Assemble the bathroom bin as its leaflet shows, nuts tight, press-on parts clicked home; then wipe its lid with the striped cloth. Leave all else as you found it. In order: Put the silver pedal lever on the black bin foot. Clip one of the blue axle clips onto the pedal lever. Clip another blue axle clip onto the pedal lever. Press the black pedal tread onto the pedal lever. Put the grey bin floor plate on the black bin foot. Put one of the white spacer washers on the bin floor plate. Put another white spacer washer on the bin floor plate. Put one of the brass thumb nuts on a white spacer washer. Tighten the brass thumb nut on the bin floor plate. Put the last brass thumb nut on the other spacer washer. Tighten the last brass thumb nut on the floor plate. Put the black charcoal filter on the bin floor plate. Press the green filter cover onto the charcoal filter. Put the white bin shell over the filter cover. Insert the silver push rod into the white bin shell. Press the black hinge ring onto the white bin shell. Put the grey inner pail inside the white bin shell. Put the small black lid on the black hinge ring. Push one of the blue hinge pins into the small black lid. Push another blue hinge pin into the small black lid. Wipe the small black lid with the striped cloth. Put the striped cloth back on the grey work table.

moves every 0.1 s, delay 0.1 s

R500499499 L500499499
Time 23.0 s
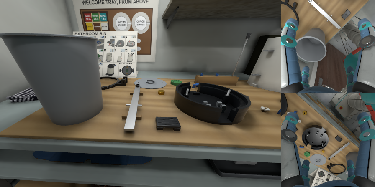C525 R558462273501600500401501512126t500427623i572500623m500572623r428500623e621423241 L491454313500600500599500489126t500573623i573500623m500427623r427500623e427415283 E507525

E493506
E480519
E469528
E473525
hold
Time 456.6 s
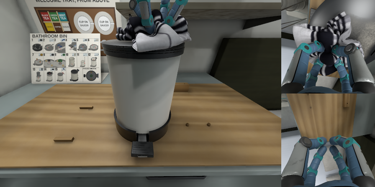C532 R566473314500598521577487563013t500487623i513500623m500513623r487500623e624450271 L508500305499600500414499550008t500511621i513500620m500489621r485500621e439436289 E500532

L510500528
L498500530
L486500527
L476500522
L470499514
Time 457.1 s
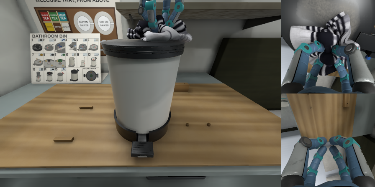C532 R566473314500598521577487563013t500487623i513500623m500513623r487500623e623450271 L505500319499600500414499550008t500511621i513500620m500489621r485500621e439440290 E500532

L467499505
L467499494
L470499485
L479499477
L489499472
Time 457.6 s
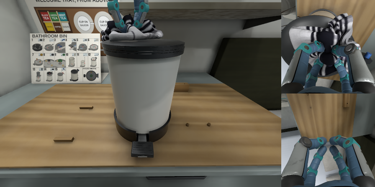C532 R566473314500598520577487563013t500487623i513500623m500513623r487500623e624450271 L490500315500600500414500550008t500511621i513500620m500489621r485500621e423437289 E500532

L502498470
L513499471
L523499478
L530499487
L532500499
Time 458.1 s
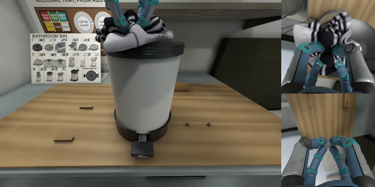C532 R566473314500598521577487563013t500487623i513500623m500513623r487500623e624450271 L498500303499600500414499550008t500511621i513500620m500489621r485500621e428435289 E500532

L530500508
L523499518
L513499524
L498500525
L485500522
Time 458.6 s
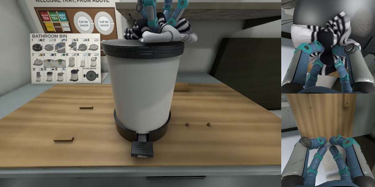C532 R566473314500598521577487563013t500487623i513500623m500513623r487500623e623450271 L507500312499600500414499550008t500511621i513500620m500489621r485500621e439438290 E500532

L475499512
L472498501
L476493490
L482486486
L487475488
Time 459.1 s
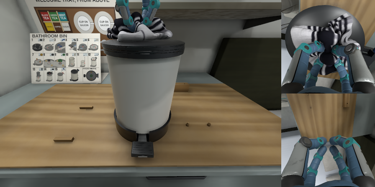C532 R566473314500598520577487563013t500487623i513500623m500513623r487500623e624450271 L495497313500600500414500550008t500511621i513500620m500489621r485500621e427436289 E500532

L488468493
L482465496
L474466498
L468468499
L467471499
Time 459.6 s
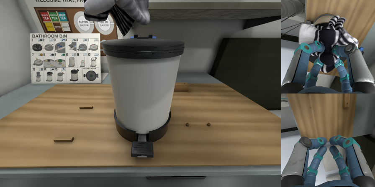C532 R566473314500598520577487563013t500487623i513500623m500513623r487500623e624450271 L483480311500600500414500550008t500511621i513500620m500489621r485500621e416428283 E500532

L475478499
L484486499
L493493499
hold
hold
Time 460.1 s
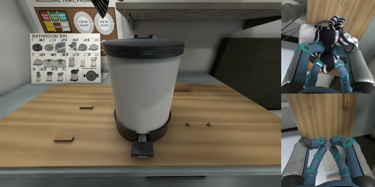C532 R566473314500598520577487563013t500487623i513500623m500513623r487500623e624450271 L475474311500600500414500550008t500511621i513500620m500489621r485500621e410426280 E500532

hold
L493501500500498500500
L484503502500496500500
L471508504500492500500
L459511506500488500500
L452513507500485500500
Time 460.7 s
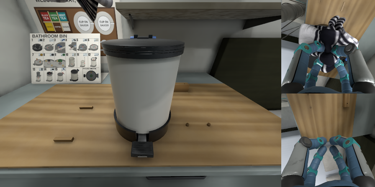C532 R566473314500598520577487563013t500487623i513500623m500513623r487500623e624450271 L463477313500600500408500539008t500511621i513500620m500489621r485500621e400428278 E500532

L450514507500484500500
L450514507500484500500
L450514507500484500500
L450515507501484501500
L449515507500484501500e474508481
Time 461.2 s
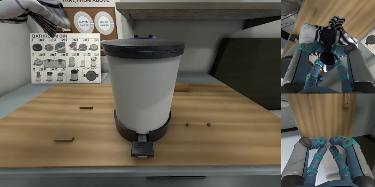C532 R566473314500598520577487563013t500487623i513500623m500513623r487500623e624450271 L436486317500600500401500510007t500511621i513500620m500490621r485500621e382434269 E500532

L450515507500484500500e477508481
L451515508501484500500e479509482
L452518508500484500500
R500498499 L453520508500484500500
L454523508500485500500
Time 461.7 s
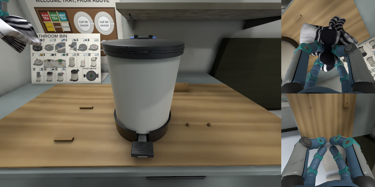C532 R566473314500598521577487563013t500487623i513500623m500513623r487500623e624450271 L409497321500600500402500481007t500511621i514500620m500490620r485500621e371440260 E500532

L455524507500485500500
L455525507500485501500
L455526508500485501500
L455525508501485500500
L454525507501484500500
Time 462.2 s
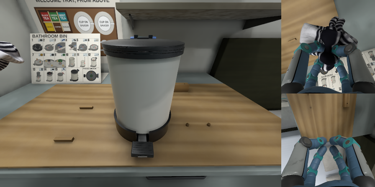C532 R567473314500598521577487563013t500487623i513500623m500513623r487500623e624450271 L384511325500600500411499455006t500510621i514500620m500490620r485500621e366447256 E500532

L454525507500483500500t500471475
L455524507500483500500
L456524507501484500500e501510506
L456525506501484500500e502513509
L461527505500486500500
